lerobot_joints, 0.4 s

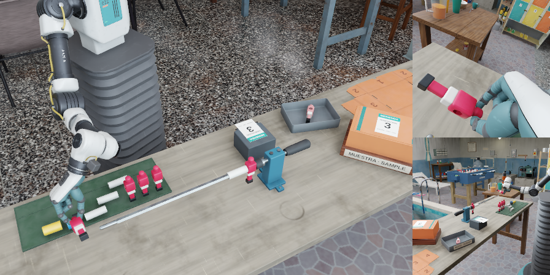R joints 30 23 71 -21 -86 101, 523 -541 139, 33 -13 -94, -26 -97 4, 6, tips 16 32 124, 16 60 125, 7 45 63, -10 43 56, -22 41 51. Torso joints 387. Base. Camera 1281 -770 1060, -52 53 -67, 73 68 -2
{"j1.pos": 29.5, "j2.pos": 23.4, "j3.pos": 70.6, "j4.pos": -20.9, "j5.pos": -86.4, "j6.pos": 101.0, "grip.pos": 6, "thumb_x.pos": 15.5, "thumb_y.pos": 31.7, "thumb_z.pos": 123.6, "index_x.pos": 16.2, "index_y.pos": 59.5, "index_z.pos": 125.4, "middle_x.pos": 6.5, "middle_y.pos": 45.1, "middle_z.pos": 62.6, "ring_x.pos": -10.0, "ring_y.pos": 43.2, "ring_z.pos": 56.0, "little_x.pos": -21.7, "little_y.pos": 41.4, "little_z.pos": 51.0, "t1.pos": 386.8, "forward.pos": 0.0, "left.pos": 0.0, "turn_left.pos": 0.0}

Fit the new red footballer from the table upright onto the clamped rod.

{"j1.pos": 34.6, "j2.pos": 18.7, "j3.pos": 58.7, "j4.pos": -27.0, "j5.pos": -82.4, "j6.pos": 109.7, "grip.pos": 0, "thumb_x.pos": 17.4, "thumb_y.pos": 46.8, "thumb_z.pos": 118.5, "index_x.pos": 17.9, "index_y.pos": 44.4, "index_z.pos": 119.7, "middle_x.pos": 6.5, "middle_y.pos": 45.1, "middle_z.pos": 62.5, "ring_x.pos": -10.1, "ring_y.pos": 43.4, "ring_z.pos": 55.7, "little_x.pos": -21.1, "little_y.pos": 40.6, "little_z.pos": 51.1, "t1.pos": 386.8, "forward.pos": 0.0, "left.pos": 0.1, "turn_left.pos": 0.0}
